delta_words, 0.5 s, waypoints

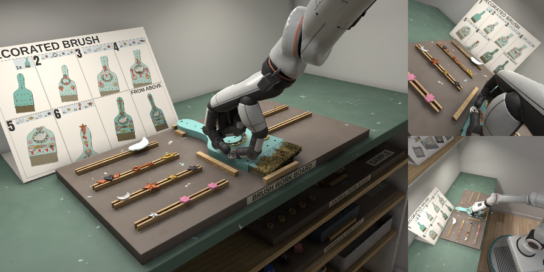R 46 362 700, -2 100 2, -79 -3 61, 5, tips 25 48 155, 25 83 156, 9 64 89, -15 61 79, -32 59 72. Base. Camera 1205, -2 41 91, 100 4 0

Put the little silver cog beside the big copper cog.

R left 2 down 4 away 1 tipaway 0 close 4t501511495i502490495m500499500r500500500l501500501 B500500500
